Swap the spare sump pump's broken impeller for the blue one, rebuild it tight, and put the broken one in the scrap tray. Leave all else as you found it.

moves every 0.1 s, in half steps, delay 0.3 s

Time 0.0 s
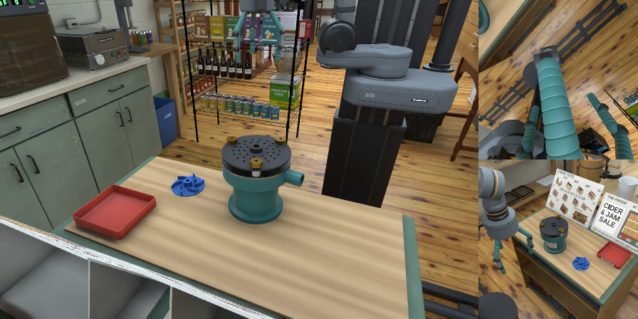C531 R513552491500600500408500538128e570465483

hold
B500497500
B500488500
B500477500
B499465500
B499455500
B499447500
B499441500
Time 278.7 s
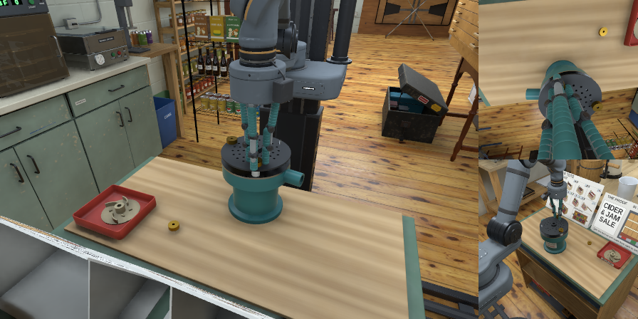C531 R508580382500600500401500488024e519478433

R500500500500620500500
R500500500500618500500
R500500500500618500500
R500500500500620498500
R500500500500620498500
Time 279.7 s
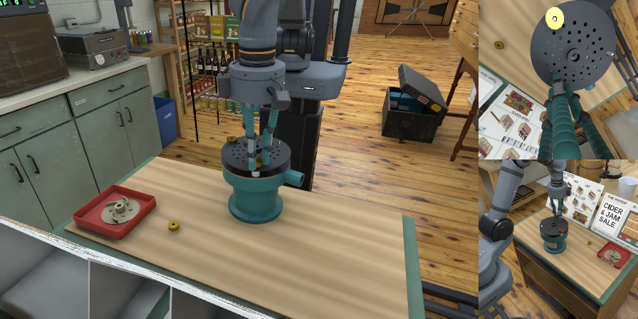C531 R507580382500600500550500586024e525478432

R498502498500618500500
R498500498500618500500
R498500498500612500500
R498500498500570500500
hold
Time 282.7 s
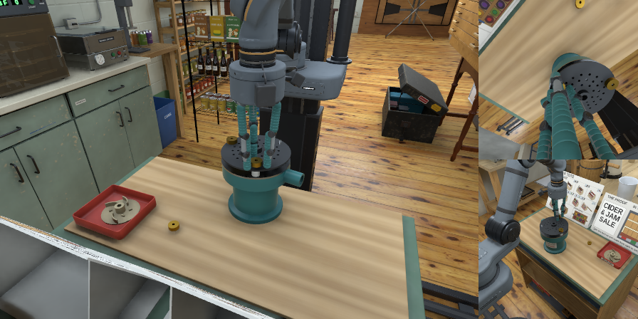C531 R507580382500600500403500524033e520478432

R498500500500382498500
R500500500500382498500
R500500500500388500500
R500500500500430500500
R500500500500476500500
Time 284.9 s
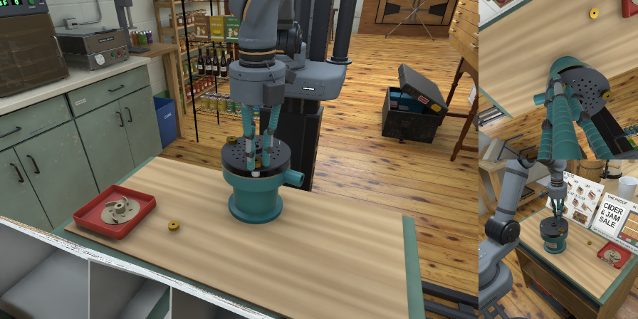C531 R508580382500600500402500520024e520478432

R498500500502618500500
R498500500502618500500
R498500500500620500500
R498500500500620500500
R498500500500620500500
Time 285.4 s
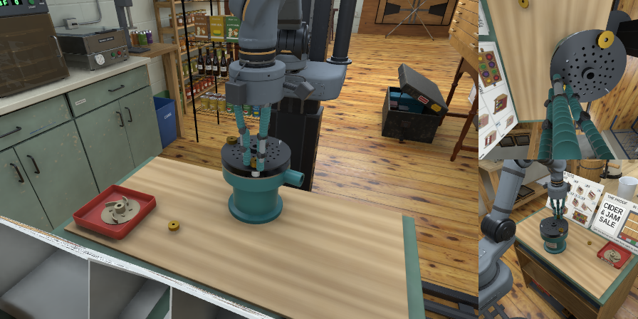C531 R508580382500600500475500597024e523479432

R498500500502618500500
R498500500502618500500
R500500500500618500500
R500500500500620500500
R500500500500620500500
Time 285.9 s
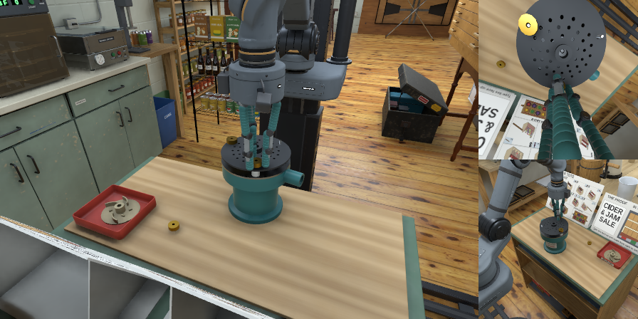C531 R507580382500600500576500565024e526480431

R500500500500610500500
R500500500500570498500
hold
hold
R500500500500500500500
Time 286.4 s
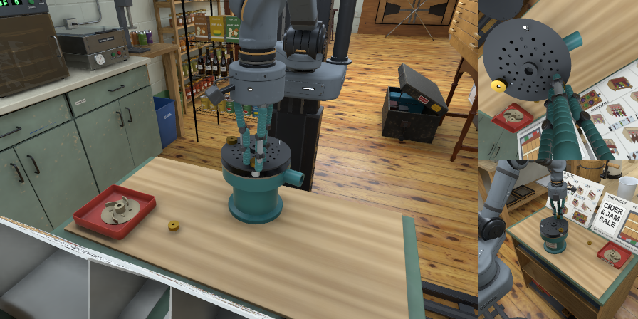C531 R507580382500600500593500463024e529481431

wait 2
R500500500500496500510
R500500500500486500509
R500500500500446500500
R500500500500404500500
R500500500500384500500
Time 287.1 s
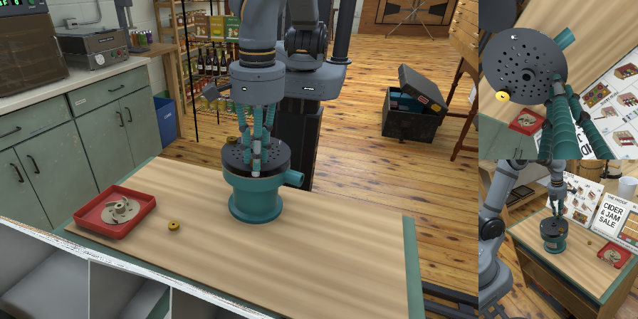C531 R507580382500600500589500453025e529481431

R500500500500382500500
R500500500500382500500
R500500500500380500500
R500500500500380500500
R500500500500382500500
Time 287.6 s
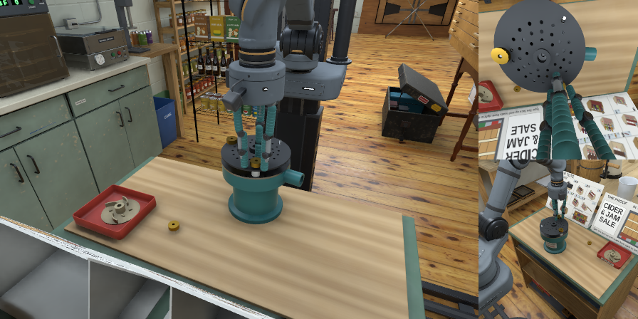C531 R507580382500600500594500533033e528480431

R500500500500382500500
R500500500500382498500
R500500500500380498500
R500500500500380500500
R500500500500382500500
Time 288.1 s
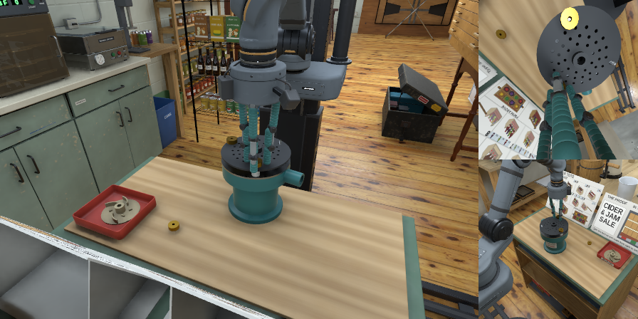C531 R507580382499600500512500599033e525479431

R500500500500382500500
R498500500500382498500
R500500500500382498500
R500500500500380500500
R500500500500380500500
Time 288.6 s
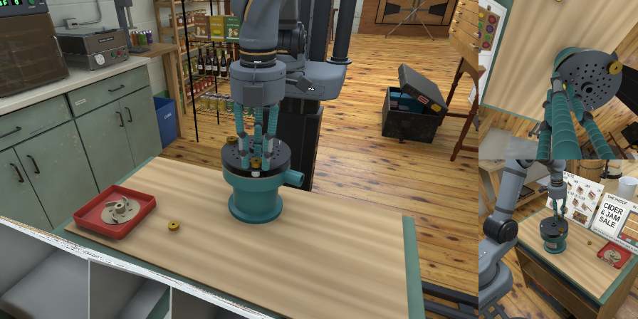C531 R507580382499600500416499554033e521478432

R500500500500382500500
R500500500500382500500
R500500500500382500500
R500500500500382498500
R500500500500380498500
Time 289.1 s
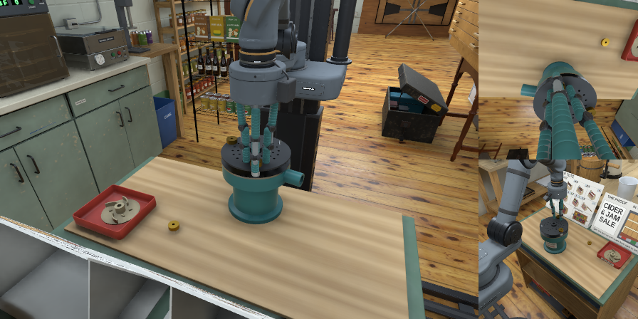C531 R507580382500600500409500459033e518478433

R500500500500388500500
R500500500500430500500
hold
hold
hold
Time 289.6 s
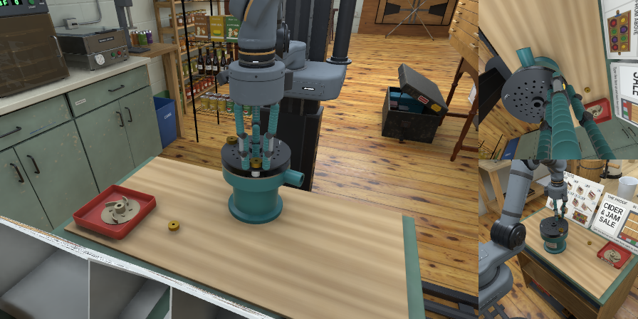C531 R507580382500600500506500400033e515479434

R500500500500504500484
R500500500500514500500
R500500500500554500500
R500500500500596500500
R498500498500616500500
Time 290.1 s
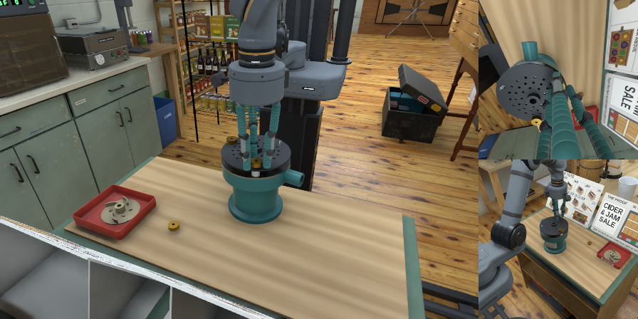C531 R507580382500600500516500401033e515479434

R498500498500618500500
R498500498500618500500
R498500500500620500490
R498500500500620500500
R498500500500620500500
